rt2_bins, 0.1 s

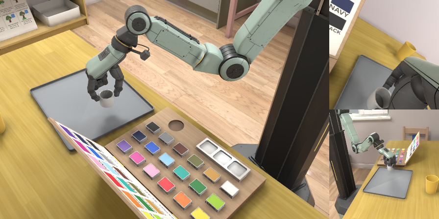R 655 -198 952, 1 -1 -100, 99 -13 1, 27, tips 20 24 148, 20 87 150, 8 54 76, -14 51 67. Base. Camera 865 564 1607, -36 -64 -68, -87 49 0

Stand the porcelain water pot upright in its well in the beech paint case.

0 116 141 128 128 128 135 229 128 128 128 128 128 128 128 128 128 128 128 128 128 128 128
